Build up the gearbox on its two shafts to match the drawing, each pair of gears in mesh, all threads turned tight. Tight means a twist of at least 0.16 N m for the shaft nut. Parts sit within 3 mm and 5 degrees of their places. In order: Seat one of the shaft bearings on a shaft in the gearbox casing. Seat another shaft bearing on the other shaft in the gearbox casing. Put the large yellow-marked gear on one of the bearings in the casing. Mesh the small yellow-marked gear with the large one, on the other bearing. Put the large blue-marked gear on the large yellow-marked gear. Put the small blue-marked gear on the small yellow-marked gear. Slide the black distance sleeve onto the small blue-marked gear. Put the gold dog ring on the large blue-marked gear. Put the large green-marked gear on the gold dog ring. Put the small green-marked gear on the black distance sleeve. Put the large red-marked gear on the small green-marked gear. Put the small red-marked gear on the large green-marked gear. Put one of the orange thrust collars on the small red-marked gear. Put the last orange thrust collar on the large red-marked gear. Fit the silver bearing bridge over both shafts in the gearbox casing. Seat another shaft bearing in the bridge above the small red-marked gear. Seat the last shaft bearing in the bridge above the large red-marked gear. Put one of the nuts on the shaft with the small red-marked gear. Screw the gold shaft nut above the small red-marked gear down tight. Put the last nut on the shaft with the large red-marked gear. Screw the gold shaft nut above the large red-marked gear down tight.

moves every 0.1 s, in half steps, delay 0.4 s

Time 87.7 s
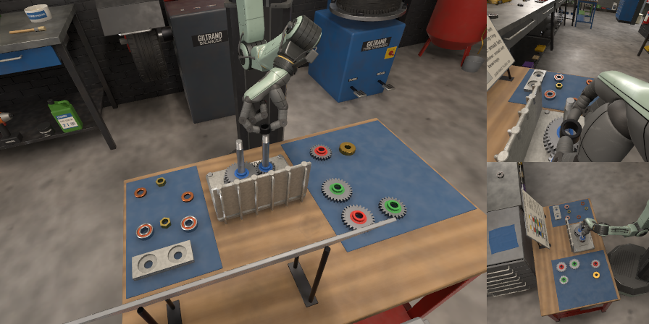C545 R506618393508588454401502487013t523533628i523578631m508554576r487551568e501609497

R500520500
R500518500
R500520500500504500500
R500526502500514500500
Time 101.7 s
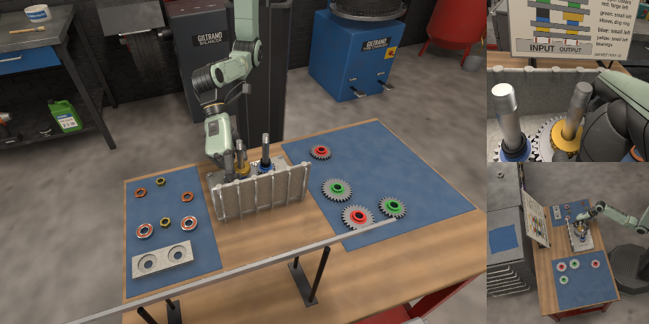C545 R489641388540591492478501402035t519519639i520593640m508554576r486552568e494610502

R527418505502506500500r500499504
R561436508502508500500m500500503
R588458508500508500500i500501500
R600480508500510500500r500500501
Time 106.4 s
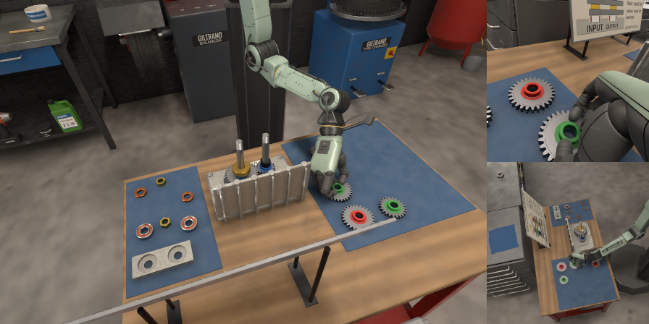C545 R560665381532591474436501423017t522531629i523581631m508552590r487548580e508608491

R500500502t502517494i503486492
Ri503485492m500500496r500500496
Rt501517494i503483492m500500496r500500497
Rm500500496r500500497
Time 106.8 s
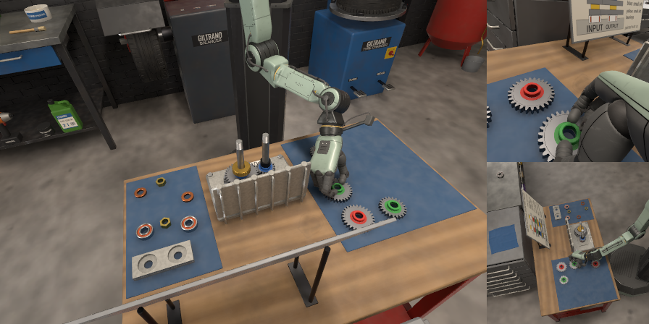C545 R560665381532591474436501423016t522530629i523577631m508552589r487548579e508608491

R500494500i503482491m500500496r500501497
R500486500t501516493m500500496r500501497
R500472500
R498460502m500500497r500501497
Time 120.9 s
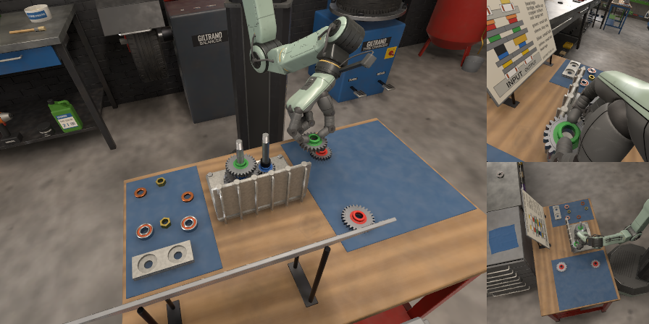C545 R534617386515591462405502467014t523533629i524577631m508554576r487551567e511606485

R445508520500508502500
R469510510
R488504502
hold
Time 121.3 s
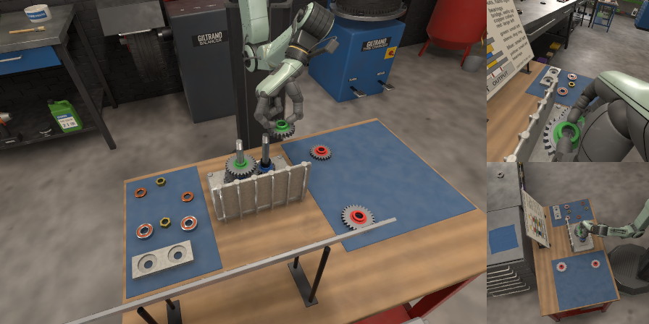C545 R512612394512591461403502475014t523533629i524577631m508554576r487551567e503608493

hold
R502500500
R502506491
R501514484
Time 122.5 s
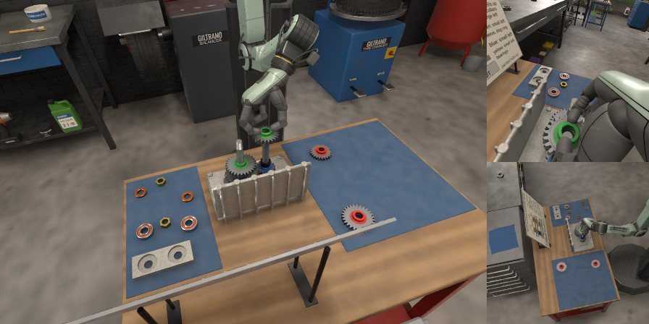C545 R506618393510592461402501478014t523533629i524577631m508554576r487551567e501609496

R500522502500516500500
R500526502500518500500
R500536500
R500546500
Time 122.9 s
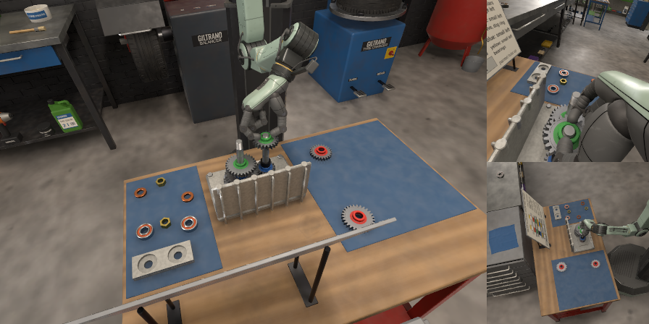C545 R506623393509592461402501480014t522533629i524577631m508554576r487551567e500609497

R498542502
R500532502
R500522500
R498518500
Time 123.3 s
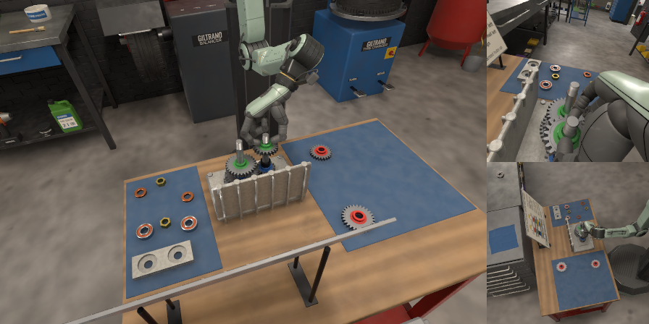C545 R506630393504591460400501491014t522533629i524577631m508554576r487551567e501609497

R500514502
R500512502
hold
R498502500
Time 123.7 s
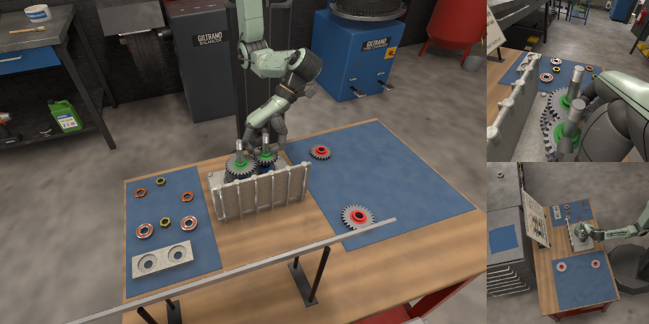C545 R506638393505591460400501491014t522533629i524577631m508554576r487551567e500609499

hold
hold
R500502500t500510496i502488494
Rt500503499i501496499
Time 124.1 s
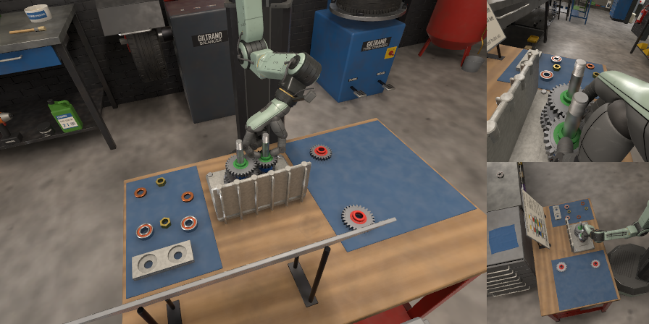C545 R506640393505591460400501491014t522533629i524577631m508554576r487551567e500609500

R500500500t500499500i500501500
hold
R500500500t500499500
R500498502t500498500i500501500
R499492506500502500500t500496500i500503500
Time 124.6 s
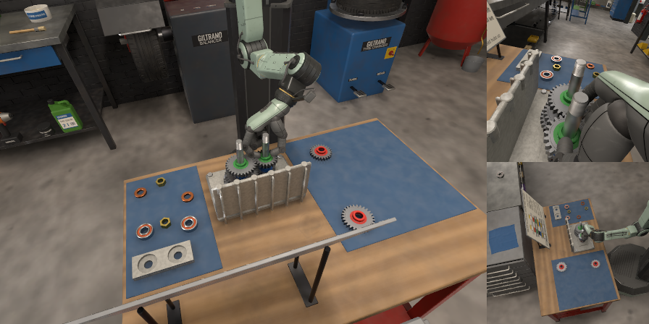C545 R506640393505591460400501491015t523532629i524578631m508554576r487551567e500609500

R503486514t500493500i499509499m500499504r500499503
R517482531500504500500t500495499i499507499m500498508r500498507
R536484546500504500500t500499499m500498509r500497508
R562494542500504500500m500500507r500499507
R583502528m500500506r500500505
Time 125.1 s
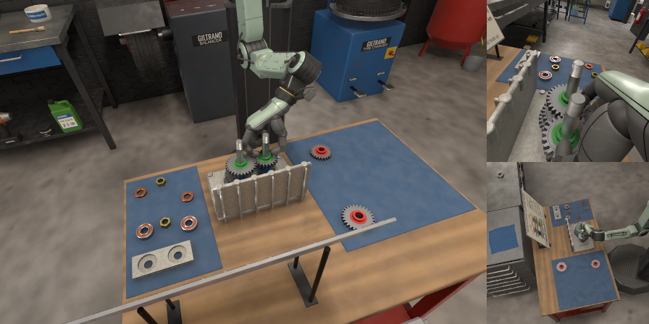C545 R506638395504591460400501492022t523527629i523583631m508554576r487551568e499609500

R595510507
R598516488502498500500r500500502
R595520474502496498500
R591520465502494498500
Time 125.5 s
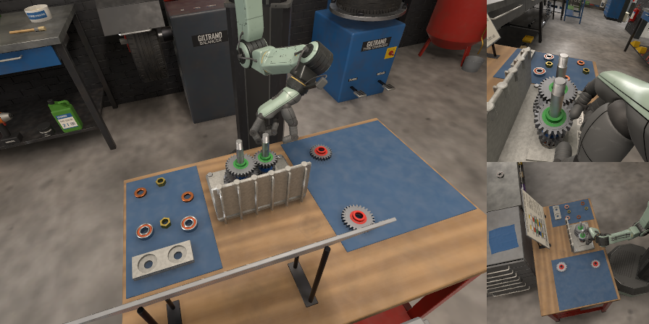C545 R519636403503591459400501495024t522526628i523587630m508552587r487549578e501609500

R586522454502492498500
R580524445502492498500
R573526438502492498500
R565526431500490498500
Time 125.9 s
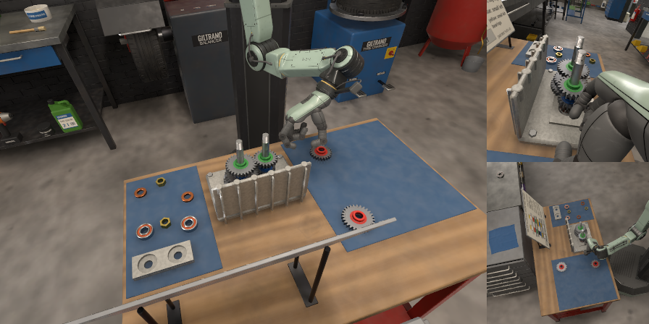C545 R540641398503591459400500493024t522526628i523587630m508552589r487549579e511607490

R556526423500488498500
R546528417500488498500
R538526415500488498500
R528524417500486498500
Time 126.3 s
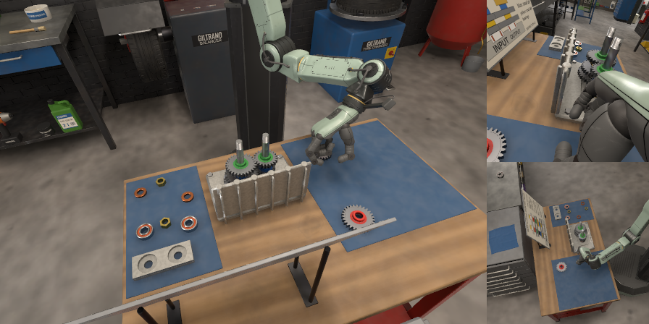C545 R554646387506592460401501488024t523526628i523587630m508552589r487549579e521603481

R517518433500488498500
R511510455500492498500
R503504477
hold
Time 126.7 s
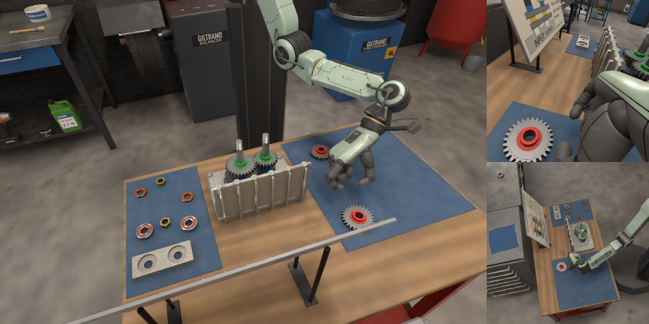C545 R565653367510592461403501478024t523526628i523587630m508552589r487549579e533593464

R500500498
hold
hold
R502512491
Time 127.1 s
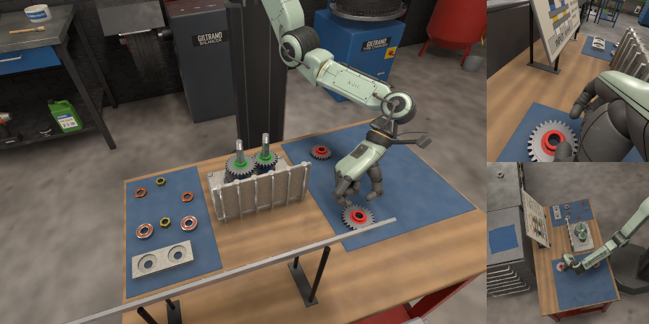C545 R566654360511592462403501474024t523526628i523587630m508552589r487549579e535589460

R505526483498500500500
R506534478
R505538483
R502532491
R500522498
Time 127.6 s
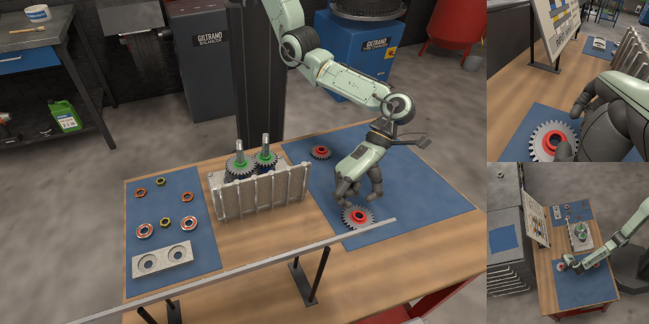C545 R567655360512592461403502474024t523526628i523587630m508552589r487549579e536588459

R500510500
hold
hold
Rt500501500i500498500
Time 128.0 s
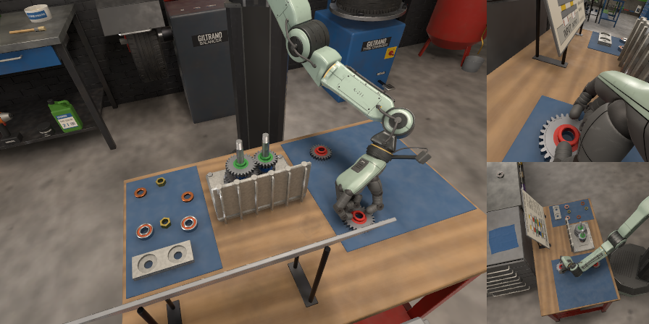C545 R568664356511591461403501474024t523526628i523587630m508552589r487549579e540582452

Rt500505500i500495500
hold
Ri501495500
Ri501495500
Rt500501500i501495500
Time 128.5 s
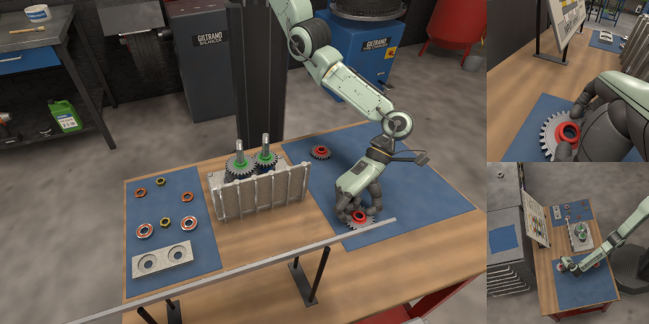C545 R568665356511591461403501474023t523527628i523585630m508552589r487549579e540581452

Ri500498500
Rt500502499i500496498m500500499r500500499
Rt500507497i501492496m500500496r500500496
Rt501510496i502489495
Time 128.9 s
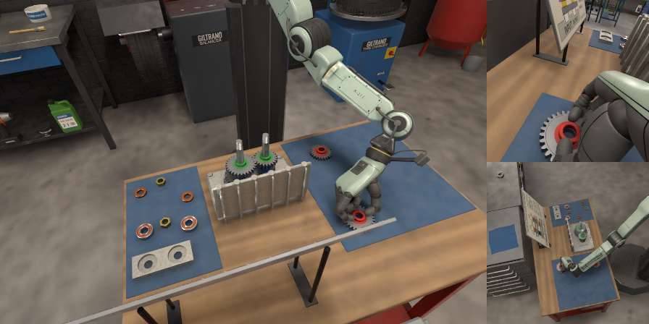C545 R568665356512591461403501474015t523531628i523580630m508552589r487549579e540581452

Rt501510496m500500496r500500496
Rt501510497i502488496m500500496r500500497
Rt500507498i501492497m500500496r500500497
R500494500m500500496r500501497
R500486500m500500496r500501497
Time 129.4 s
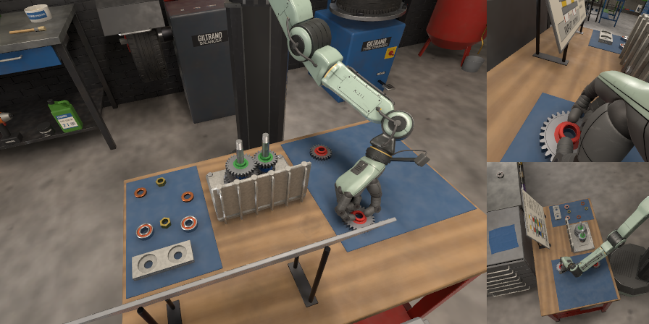C545 R568664356512591461403501474013t523533628i523578630m508552586r487549576e540581452

R500472502m500500496r500501497
R497460505t501509496i502490496m500501497r500501497
R491444508t501511495i502489495
R486434513t501510496i502490496m500502499r500501498
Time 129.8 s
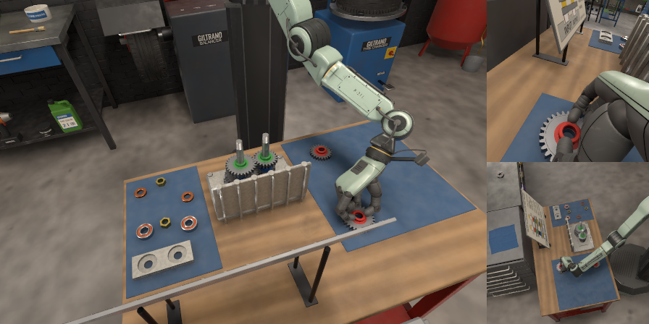C545 R568664356512591461403501474013t523533629i523578631m508552580r487549572e540582453

R481426518m500501499r500501499
R475426526500502500500t501512495i502488495
R469428529t501514494i502487494
R460428533t501515493i502485493
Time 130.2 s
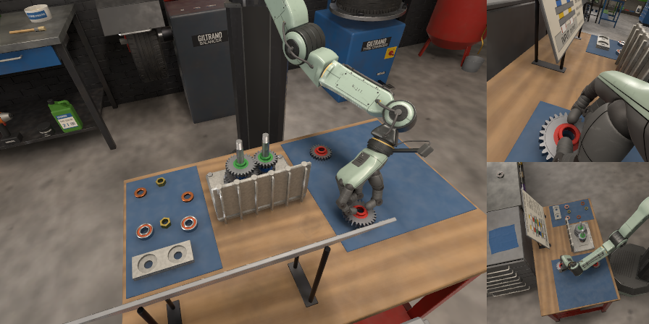C545 R567654357512591461403501474013t522533629i523577631m508553576r487551568e535588458

R451428539500502502500t502518491i503483491
R441430543
R436434544
R430440547500502500500
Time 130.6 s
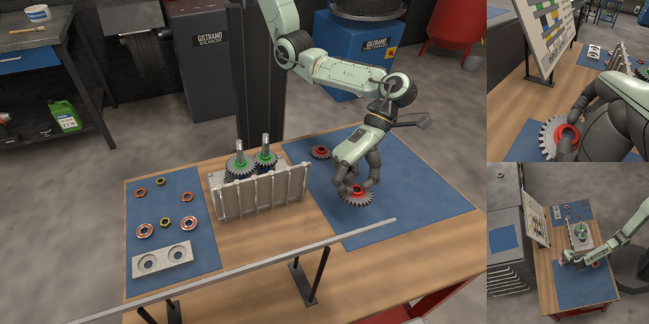C545 R562640362512591461403502475013t522533630i524577631m508554576r487551568e531593464

R424446548
R420454547
R418462546500502502500
R414470546
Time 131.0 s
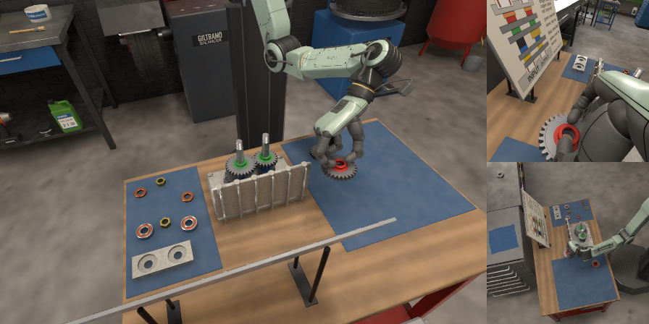C545 R548623373512591461403502475013t522533630i523577631m508554576r487551568e521601473

R410476547
R409486545500502502500
R413494544500504502500
R430502535
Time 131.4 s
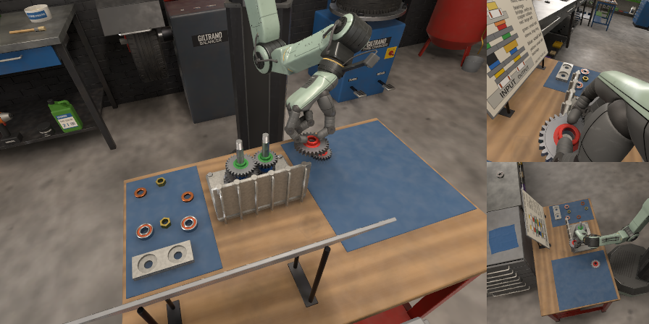C545 R530614384512591461403502476013t522533630i523577631m508554576r487551568e511605482

R452510524
R476508513
R493502504
hold
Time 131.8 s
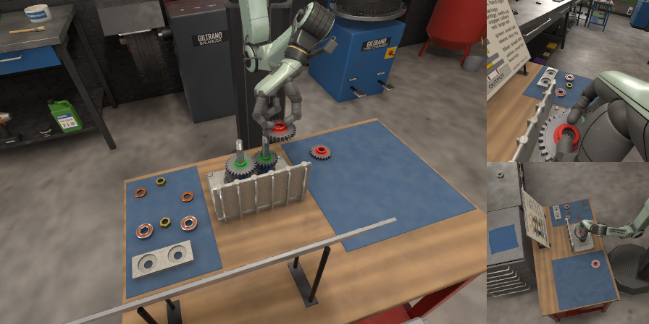C545 R513611393511591461403502477013t522533630i523577631m508554576r487551568e504608490

hold
R500500490
R500502480
R501510485
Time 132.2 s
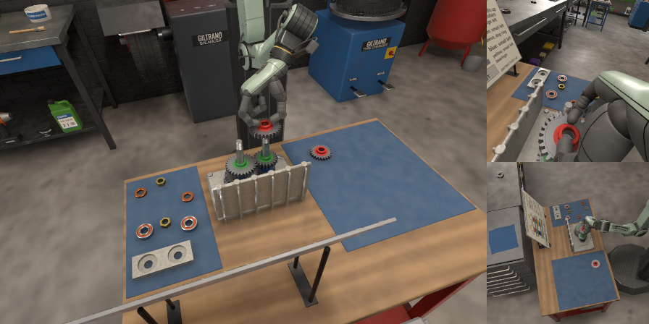C545 R506613396510591461403501478013t522533630i523577631m508554576r487551568e501609496

R501516496
R500516500
R500516502
R500516502
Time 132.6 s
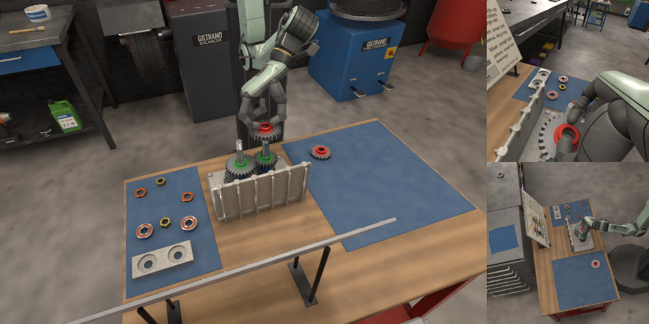C545 R506614393510591461402501478013t523533630i523577631m508554576r487551568e502609494

R500516500500502500500
R500514500500506500500
R500512502500510500500
R500508502500518500500
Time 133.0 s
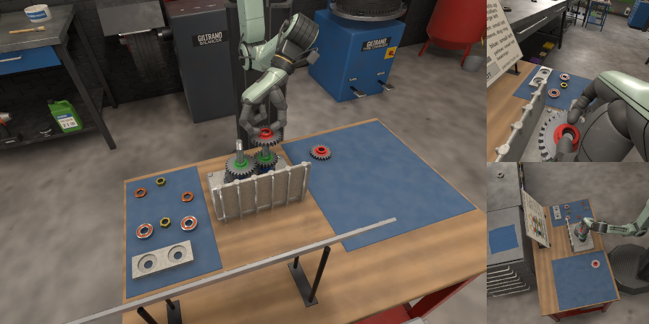C545 R506618393510591461402501478013t523533630i523577631m508554576r487551568e501609495

R500508502500524500500
R500518500500520500500
R500528500
R500538502
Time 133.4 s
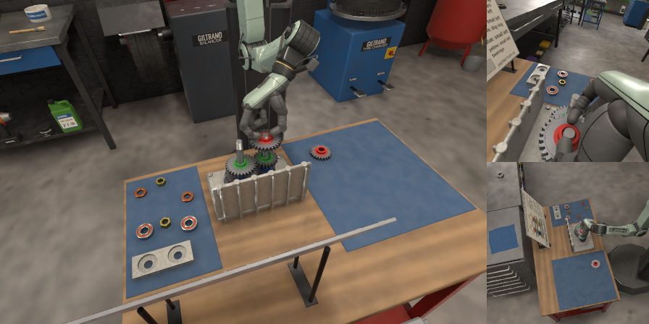C545 R506622393507591460401501484013t523533630i523577631m508554576r487551568e501609495

R498542500
R498530500
R500516502
R500506500
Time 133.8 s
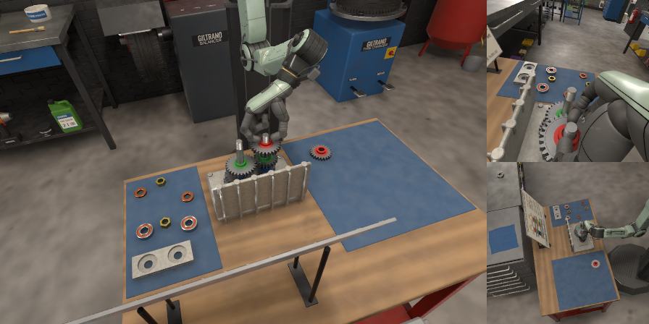C545 R506626393503591459400501495013t523533630i523577631m508554576r487551568e502609494

R498500500
hold
hold
R500500500t501514494i503487494
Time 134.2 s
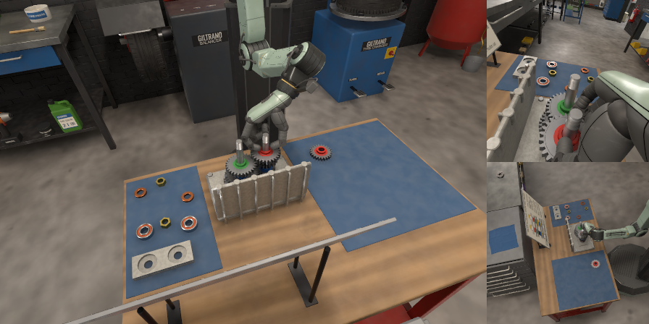C545 R506633393503591459400501495013t523533630i523577631m508554576r487551568e501609496

Rt500505498i501495498
Rt500499500i499500500
Ri499501500
R500498500t500498500
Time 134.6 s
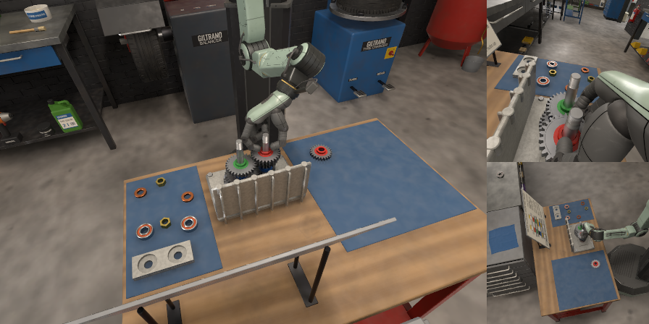C545 R506633393503591459400501495013t523533630i523577631m508554576r487551568e501609496

R500496502t500498500i500503500m500500501r500499501
R499490506t500496499i499506499m500499506r500498506
R501486516500496500500t500493500i499509499m500499507r500497508
R512486540500488500500t499496499m500500507r500498508
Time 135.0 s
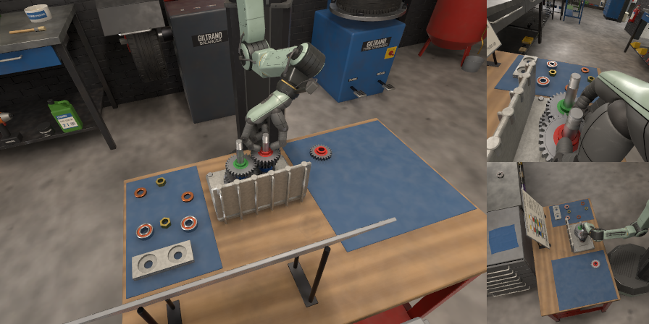C545 R506633393503591459400501495014t523532630i523577631m508554576r487551568e501609496

R529492563500482500500i500503500m500500507r500499506
R553502571500476500500m500499506
R575514566500474500500t500501500
R585524556500472500500m500500502r500500501
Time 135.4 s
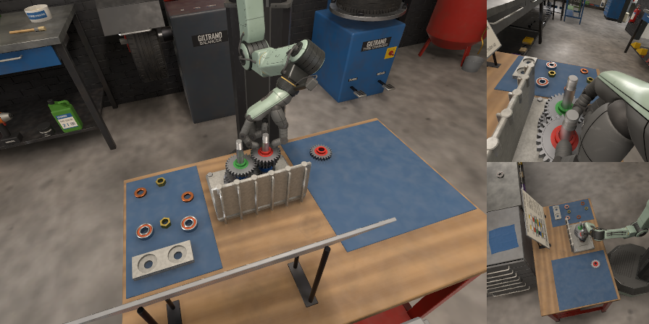C545 R506631395503591460400501494022t523527629i523583631m508553581r487549573e501609497

R589530547502472498500
R590536543502472498500
R588540541502470498500
R586542541502470498500
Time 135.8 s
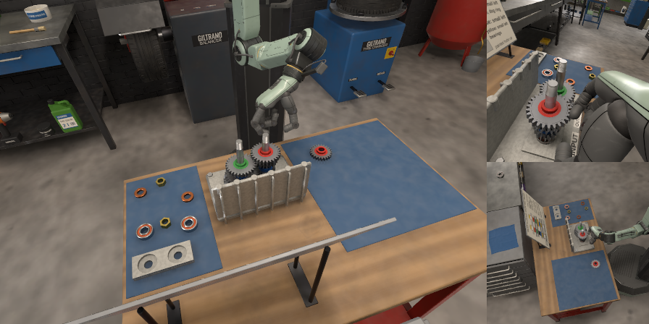C545 R520632411510591460403500475024t522526629i523586631m508552589r487548579e493610511

R581540538502474498500
R565532529502478498500
R545522519502484498500
R523512512
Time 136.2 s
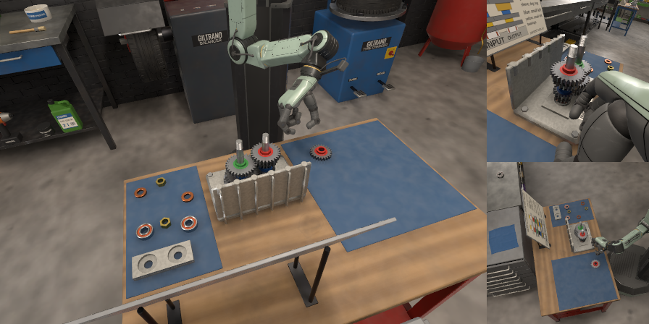C545 R540640420519591464411500455024t522526629i523586631m508552589r487548579e490609512

hold
hold
hold
R500506498
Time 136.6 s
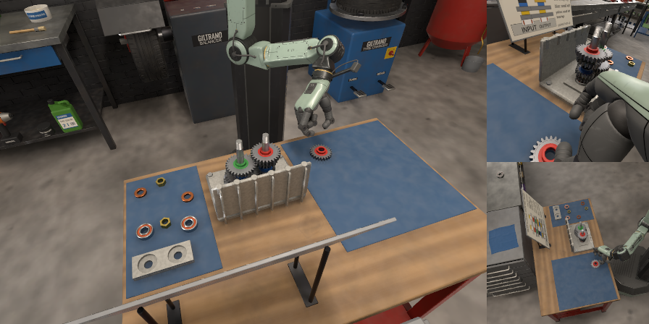C545 R552646426523591467418500443024t522526629i523586631m508552589r487548579e490609511

R500518500e500518500
R500530500e500534500
R500534500e500540500
R500528500e500530500
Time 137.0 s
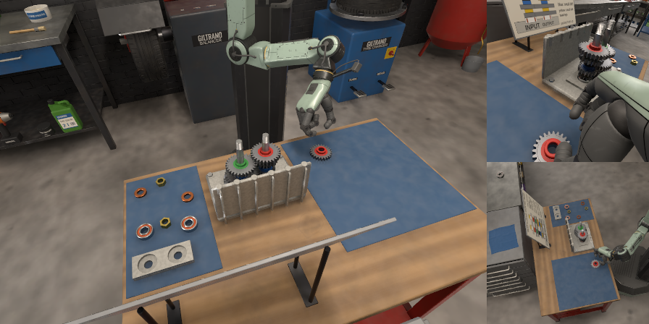C545 R553646427524591467418501443024t522526629i523586631m508552589r487548579e490609511

R500514500e500514500
hold
hold
hold
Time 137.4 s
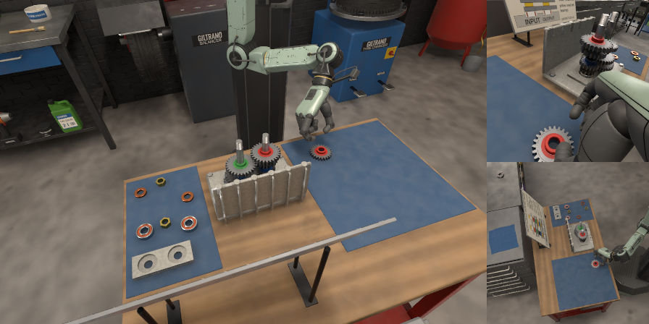C545 R553653427524591467418501443024t522526629i523586631m508552589r487548579e490617511

hold
R506514491500498500500
R511528483500496500500
R513536483500496500500
R512536487
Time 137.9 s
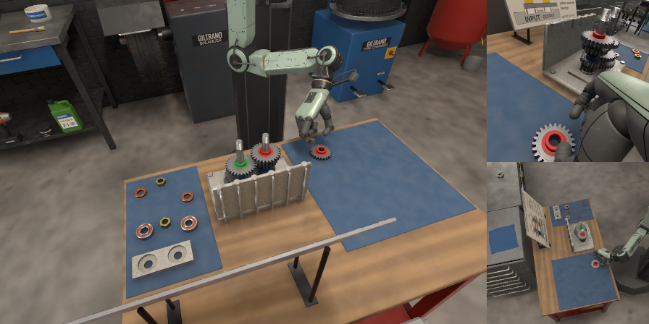C545 R553654427524591467418501443024t522526629i523586631m508552589r487548579e490617511

R507532493500498500500
R502524498
hold
R498502500
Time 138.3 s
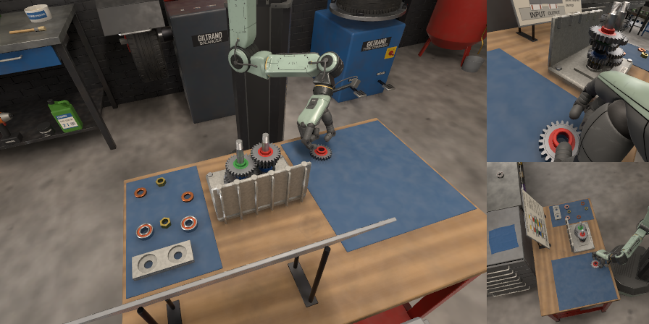C545 R555659424525591468419501441024t522526629i523586631m508552589r487548579e491617510

hold
hold
Rt500502500i500498500
Rt500505500i500495500
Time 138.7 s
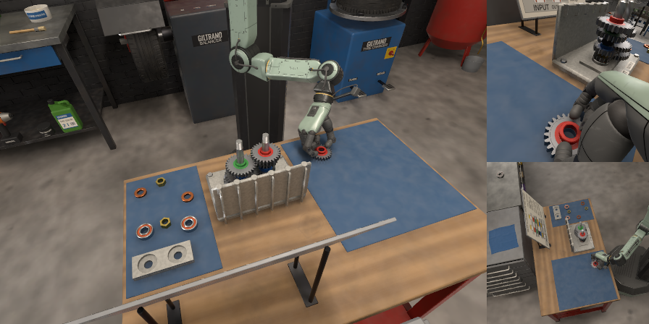C545 R556665423525591468420501440024t522526629i523586631m508552589r487548579e492617510

Ri500495500
Ri500495500
Rt500502500i500495500
Rt500497500i501495500
Rt500498500i500499500
Rt501503499i501496498m500500499r500501499
